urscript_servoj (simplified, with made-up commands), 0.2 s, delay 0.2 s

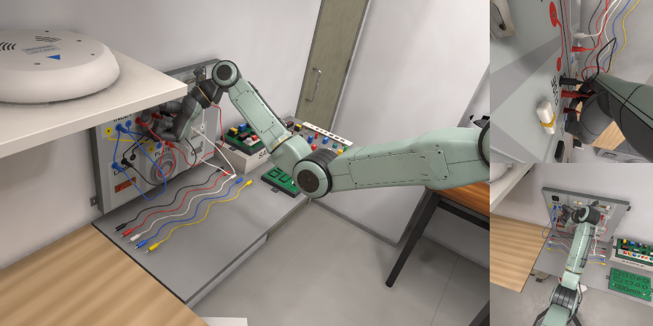R joints -35 46 73 42 -89 137, 602 582 289, -3 100 -6, -8 -6 -99, 0, tips 20 44 129, 24 67 132, 8 54 76, -13 52 67. Torso joints 732. Base. Camera -302 610 790, 78 -29 -55, -26 -96 13
servoj([-0.6062, 0.8024, 1.2756, 0.7293, -1.5603, 2.3898])
rq_move(255)
set_thumb([0.020, 0.044, 0.129])
set_index([0.024, 0.067, 0.132])
set_middle([0.008, 0.054, 0.076])
set_ring([-0.013, 0.052, 0.067])
set_torso([0.732])
set_base([0.000, 0.000, 0.0000])

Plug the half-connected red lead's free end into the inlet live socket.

servoj([-0.6062, 0.8162, 1.2440, 0.7282, -1.5451, 2.3780])
set_thumb([0.026, 0.069, 0.114])
set_index([0.030, 0.041, 0.114])
set_middle([0.008, 0.054, 0.077])
set_ring([-0.013, 0.052, 0.068])
set_base([0.000, 0.000, -0.0001])
